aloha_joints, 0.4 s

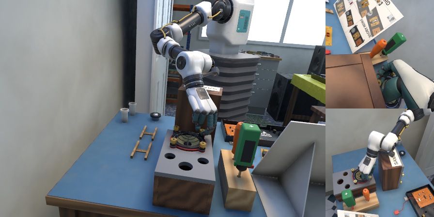R joints -6 63 89 58 -49 8, 422 -569 137, -4 0 -100, 99 -11 -4, 14, tips 9 32 123, 25 62 125, 6 61 124, -10 42 56, -22 42 51. Torso joints 440. Base. Camera 879 -1057 456, -76 54 -36, 55 83 7
[-0.099, 1.100, 1.556, 1.019, -0.861, 0.134, 0.15, 0.009, 0.032, 0.123, 0.025, 0.062, 0.125, 0.006, 0.061, 0.124, -0.010, 0.042, 0.056, -0.022, 0.042, 0.051, 0.440, 0.000, 0.000, 0.000]

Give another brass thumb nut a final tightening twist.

[0.184, 1.041, 1.270, 1.439, -1.155, -0.817, 0.15, 0.009, 0.032, 0.123, 0.025, 0.062, 0.125, 0.005, 0.061, 0.123, -0.011, 0.042, 0.056, -0.021, 0.041, 0.051, 0.440, 0.000, 0.000, 0.000]
